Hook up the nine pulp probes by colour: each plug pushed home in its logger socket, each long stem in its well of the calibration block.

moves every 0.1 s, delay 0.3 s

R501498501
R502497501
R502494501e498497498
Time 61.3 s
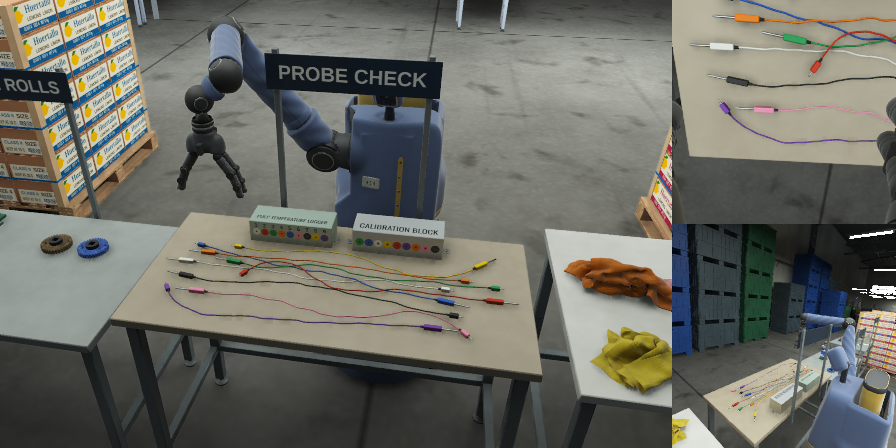C532 R409703621501600499598499482152t500408677i515590678m485590678e411624733

R502489501e497492498
R501484501e497487498
R501480501e498483498
R502476501e500480498
R502472501e502478498
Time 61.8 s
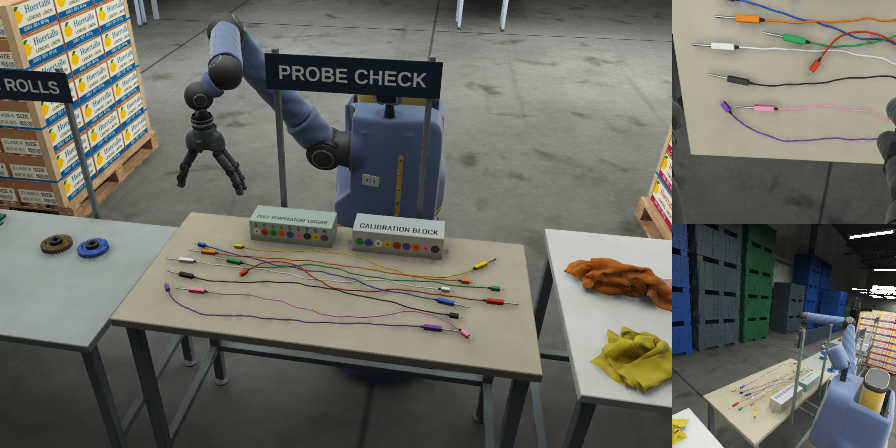C532 R409699621501600499598499482152t500408677i515590678m485590678e411620733

R501473501e501479498
R501477501e498481498
R501479501e497482498
R501479501e498481498
R502477501e499481498
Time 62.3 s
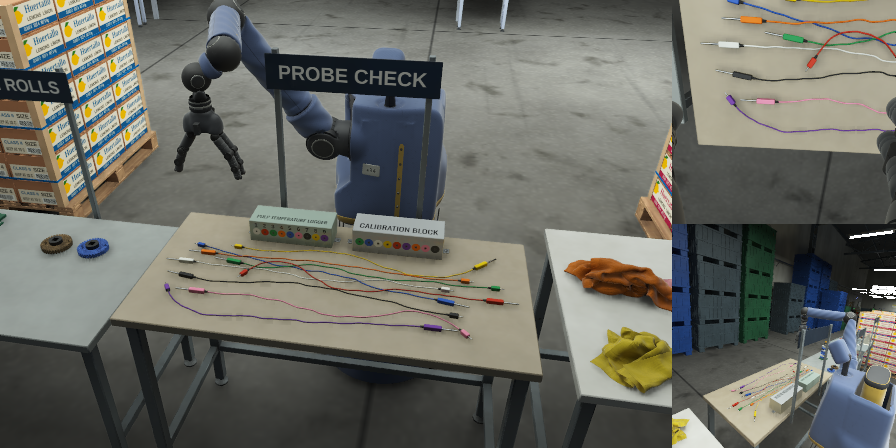C532 R409686621501600499598499482152t500408677i515590678m485590678e413608733

R502478501e498482498
R502478501e498481498
R501479501e497481498
R501478501e498481498
R502479501e498482498
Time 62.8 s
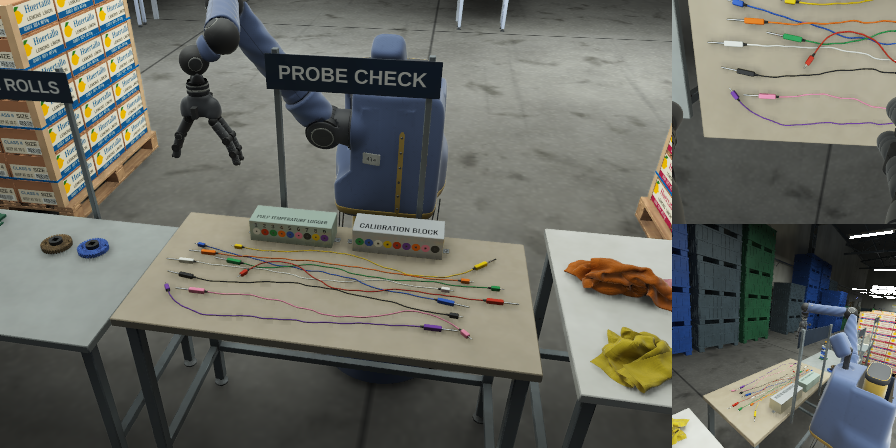C532 R409675621501600499598499482152t500408677i515590678m485590678e413597733

R502478501e499481498
R502478501e497482498
R501478501e497482498
R501479501e498482498
R502478501e499481498
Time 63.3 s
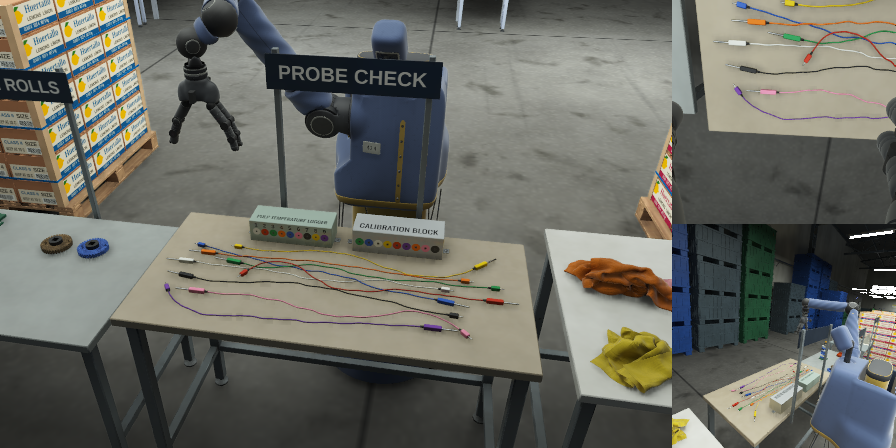C532 R409664621501600499598499482152t500408677i515590678m485590678e413586733

R502478501e499481498
R502479501e497482498
R502478501e497482498
R501478501e498481498
R501478501e498481498
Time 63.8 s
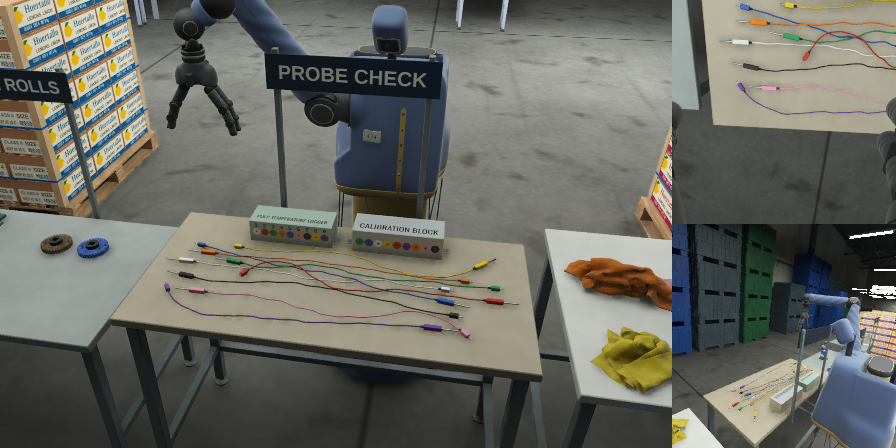C532 R409653621501600499598499482152t500408677i515590678m485590678e413575733

R502480502e496482498
R502484502e494484498
R502489501e495490498
hold
hold
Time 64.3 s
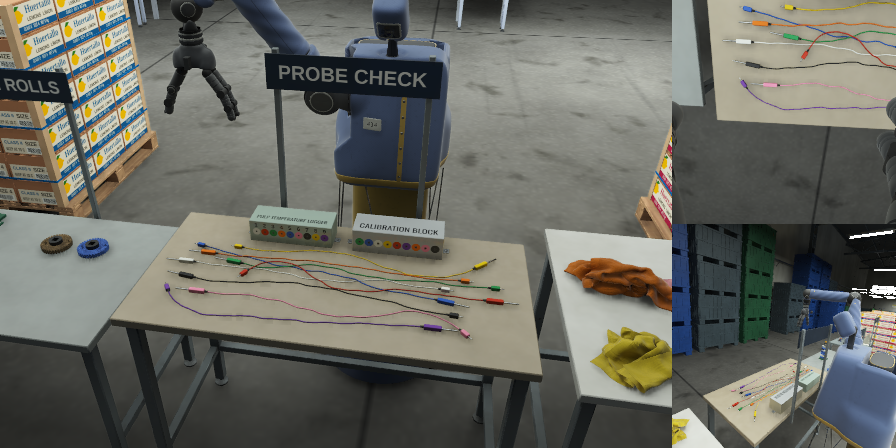C532 R409643621501600500598499482152t500408677i515590678m485590678e412564733

hold
R502495501
R502492501e498495498
R502487502e497490498
R502483502e497486498
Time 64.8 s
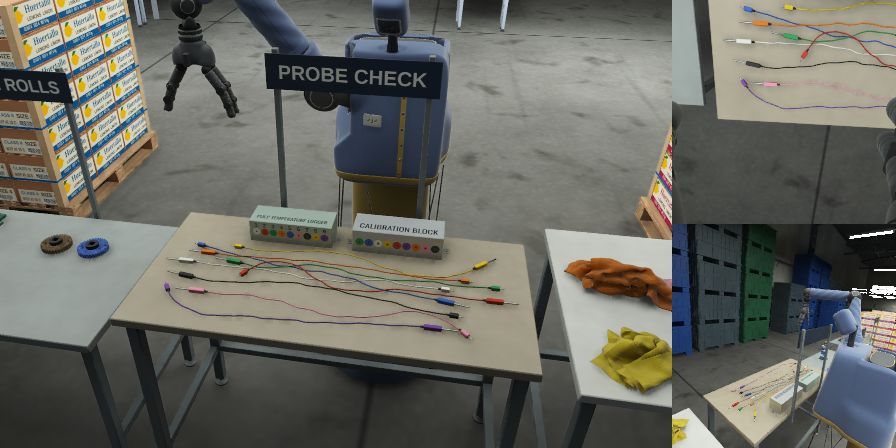C532 R409642621501600499598499482152t500408677i515590678m485590678e412563733

R501479501e499483498
R501475501e501480497
R502473501e502479497
R502475501e500480497
R502476501e499480497
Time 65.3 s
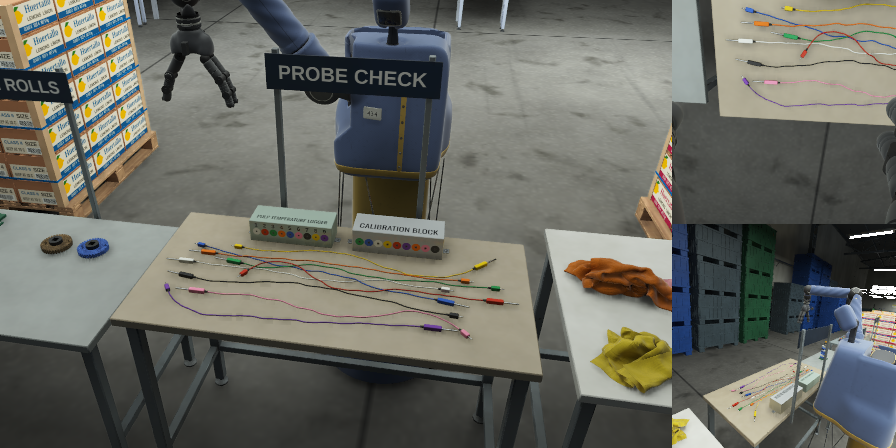C532 R409632621501600499598499482152t500408677i515590678m485590678e412553733

R502478501e498481498
R501478501e498481498
R501477501e498481498
R502478502e497481498
R503478502e498481498
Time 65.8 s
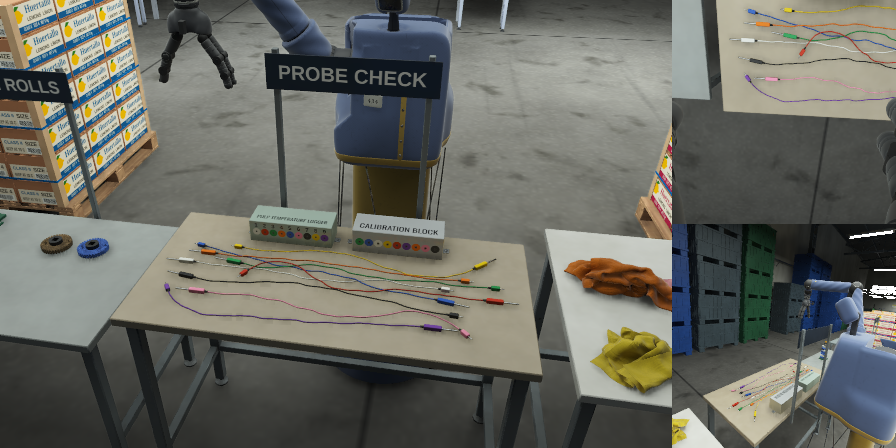C532 R409620621501600499598499482152t500408677i515590678m485590678e413542733

R502479501e498482497
R502478501e499482497
R502478501e498482497
R502477501e498481498
R502479501e497481498
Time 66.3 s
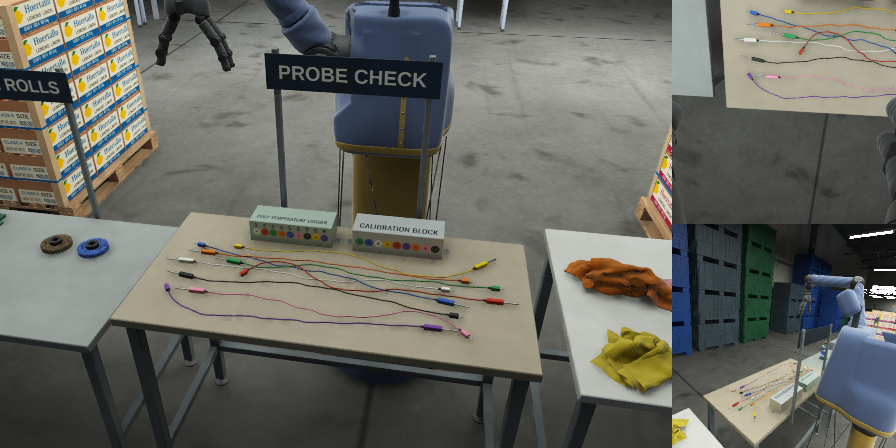C532 R409609621501600499598499482152t500408677i515590678m485590678e413531733

R502477502e498480498
R502477502e498480497
R502476501e499480497
R502478501e498482497
R502479501e498482497
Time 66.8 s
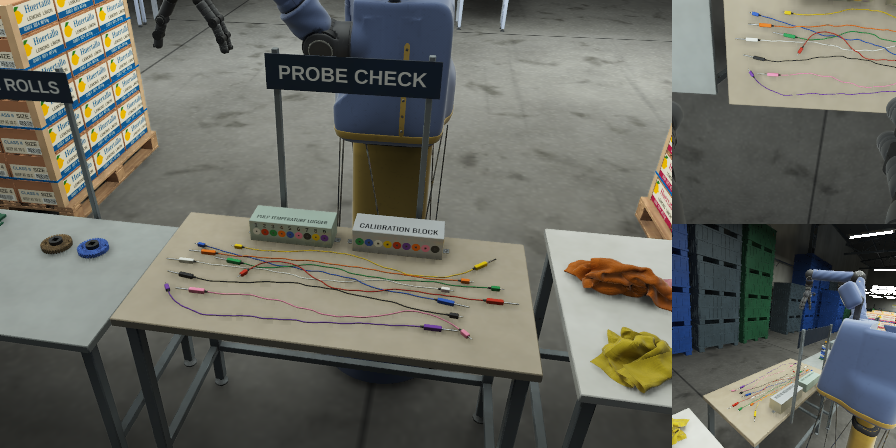C532 R409597621501600499598499482152t500408677i515590678m485590678e413519733

R502479501e498482498
R502478501e498481498
R502479502e497482498
R502482502e495483498
R502486501e494486498
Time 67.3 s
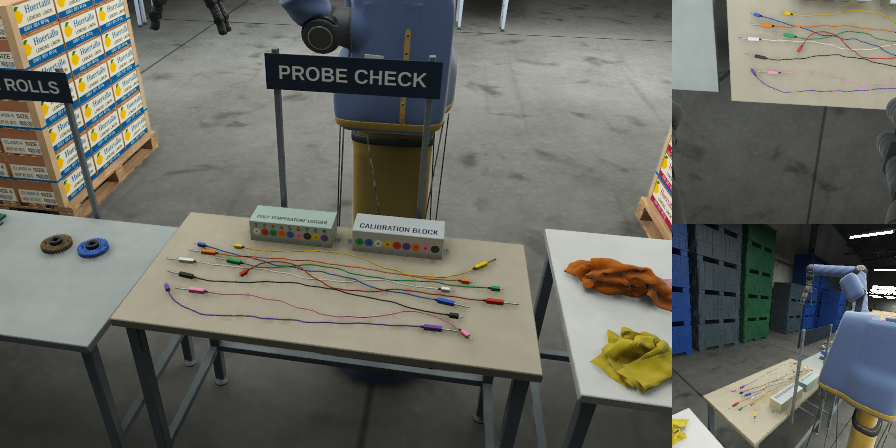C532 R409586621501600499598499482152t500408677i515590678m485590678e413508733

R502490501e496492497
hold
hold
hold
B500504505
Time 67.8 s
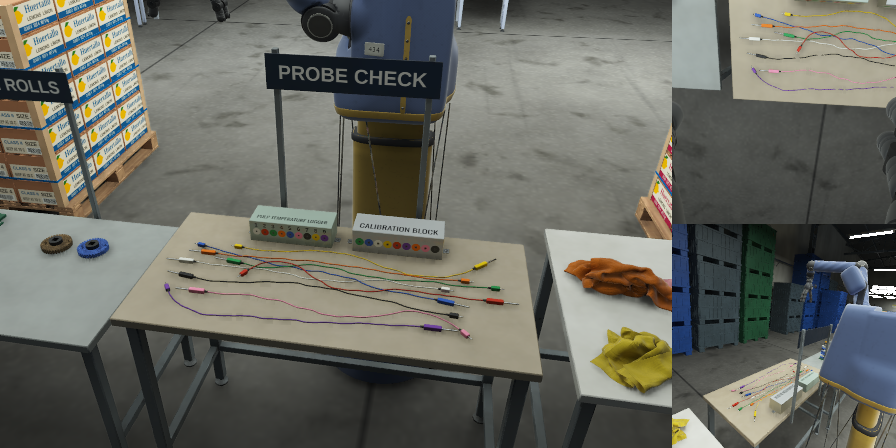C532 R409581621501600499598499482152t500408677i515590678m485590678e411501733

B501510512
B501517520
B502523528
B502530536
B502536543
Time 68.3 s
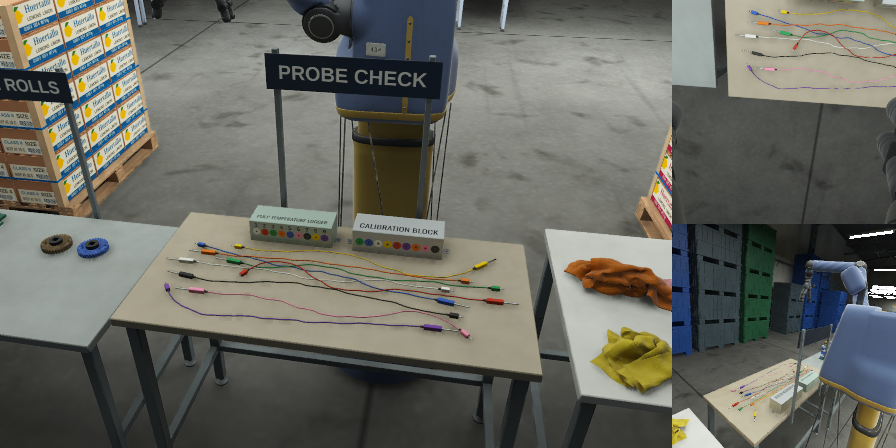C532 R417581616501600499599499485152t500408677i515590678m485590678e417501727

B502541550
B502546557
R500498503 B502552563
B502556568
B502560572
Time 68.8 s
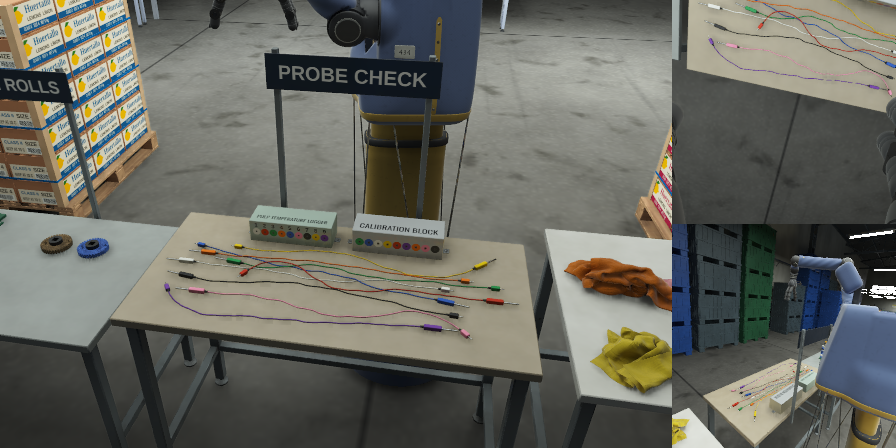C532 R465580590501600500600499502152t500408677i515590678m485590678e445501701

B501563576
B501565579
B502567581
B502568583
B501568583
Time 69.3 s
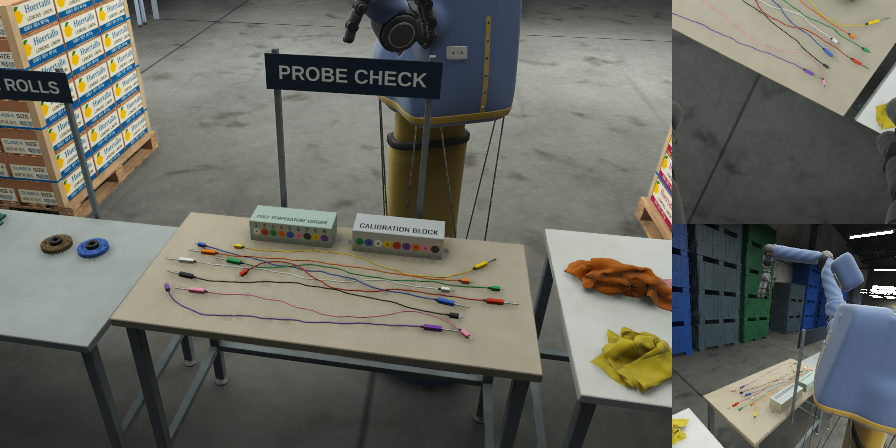C532 R548580569501600500596499529152t500408677i515590678m485590678e498501670

B501568583
B501568582
B501566580
B502564577
B502561573
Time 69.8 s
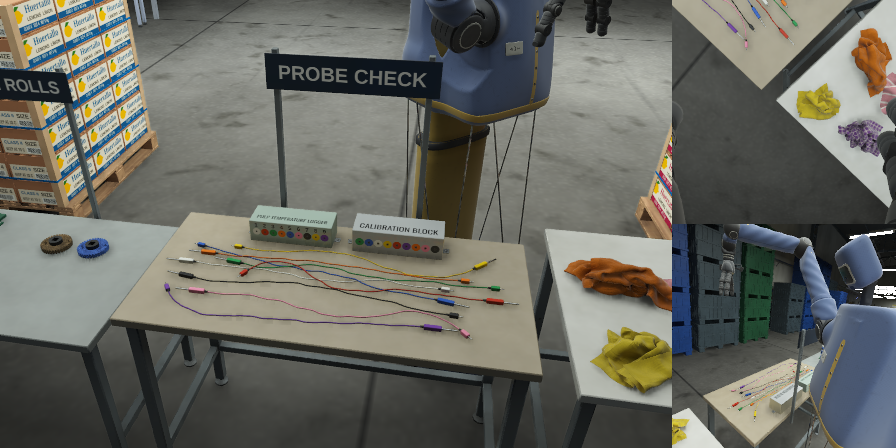C532 R644580573501600500582499557152t500408677i515590678m485590678e565501653

B501557569
B501553565
B502548559
B502543552
B502538546
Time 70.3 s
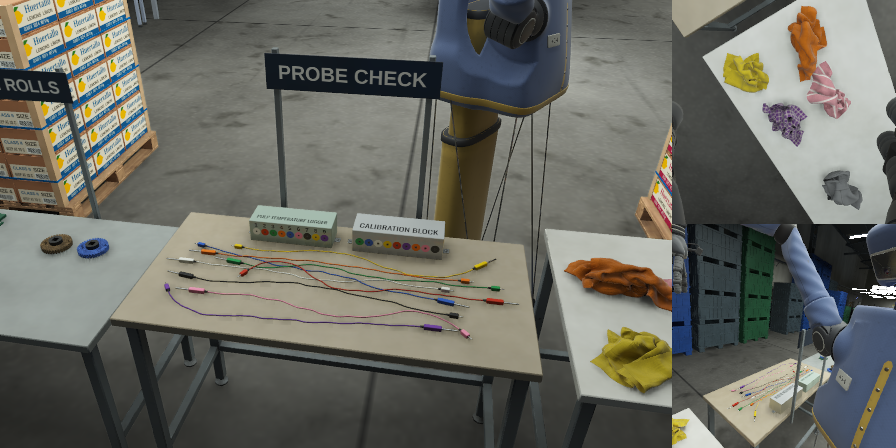C532 R723580600500600500563500577152t500408677i515590678m485590678e626501656

B502532539
B502526531
B501519523
B501512515
B500506507
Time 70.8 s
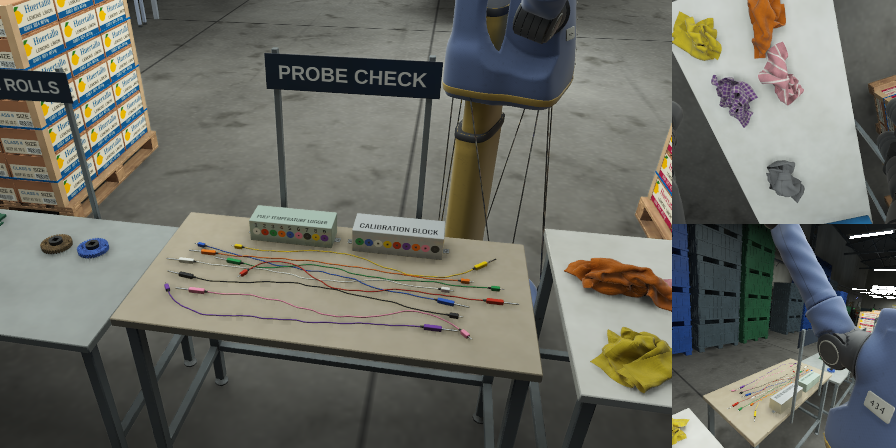C532 R767580627500600500550500587152t500408677i515590678m485590678e661501666

hold
hold
hold
hold
hold
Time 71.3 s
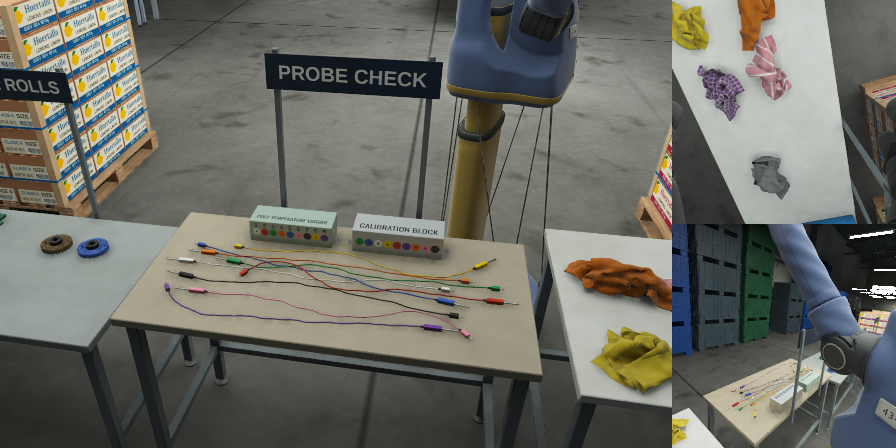C532 R773580632501600501547499588152t500408677i515590678m485590678e667501668

hold
hold
hold
hold
R489510499500498500500t500502500i500498500m500498500e491500500
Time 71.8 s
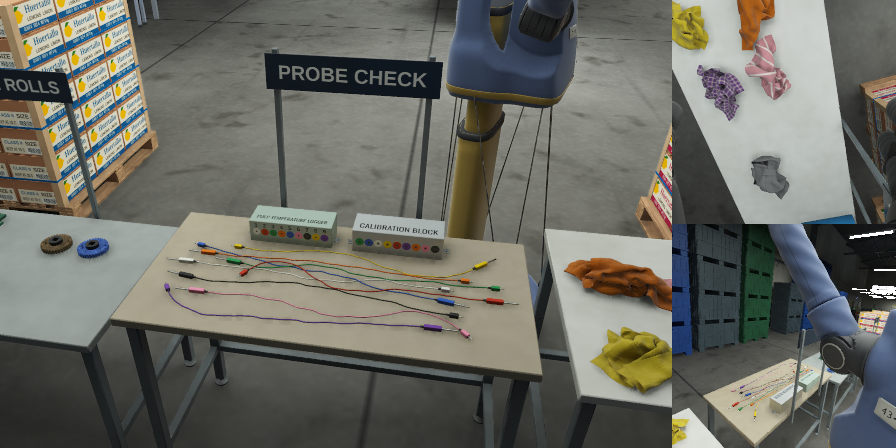C532 R774580632501600500547499588152t500408677i515590678m485590678e667501669

R479522498500495500500t500511500i500489500m500489500e480504496
R470531496500493500500t500512500i500488500m500488500
R465536494500492500500t500511499i500489499m500489499
R463539492500492500500t500508499i500490499m500490499
R463539493500492500500t500507500i500489500m500489500e466513491
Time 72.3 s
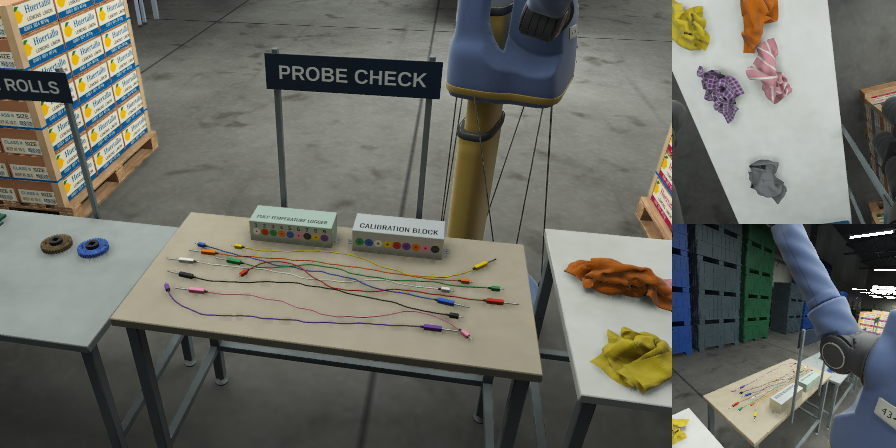C532 R766589630500600500542499591141t500417677i515581679m485581679e659503667

R464539494500492500500t500506500i500488500m500488500e468511495
R465537496499491500500t500506500i500488500m500488500
R465538495499491500500t500507500i500488500m500488500
R464539493500492500500t500508500i500488500m500488500
R463539492500492500500t500508500i500488500m500488500
